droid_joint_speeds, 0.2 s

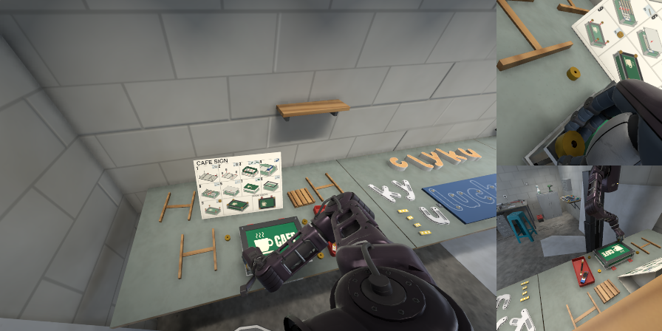R joints 46 49 -115 116 -10 -68 111, 329 -153 896, 0 0 -100, 100 -2 0, 19, tips 12 21 104, 21 53 106, 5 53 106, -8 35 47, -18 34 43. Torso joints 878. Base. Head -28 42. Camera 125 -42 1606, 66 -34 -67, -47 -89 0

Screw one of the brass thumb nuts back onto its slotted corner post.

[-0.07, -0.03, 0.10, 0.02, 0.07, -0.19, 0.12, 0.70, -0.004, -0.035, 0.000, 0.005, 0.028, 0.001, 0.000, 0.023, 0.001, 0.000, 0.000, 0.000, 0.000, 0.000, 0.000, 0.000, 0.000, 0.000, 0.00, 0.00, 0.00]
